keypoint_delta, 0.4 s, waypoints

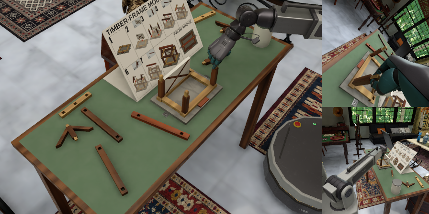R 233 1037 1065, -15 98 16, -68 2 -73, 0, tips 15 42 121, 16 63 122, 7 32 70, -8 29 64, -17 31 57. Base. Camera 1188, 0 78 63, 100 0 0

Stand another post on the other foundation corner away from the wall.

R499518499503500500502500501t504518491i503482495m500500500r500500499l501500500 B500501500
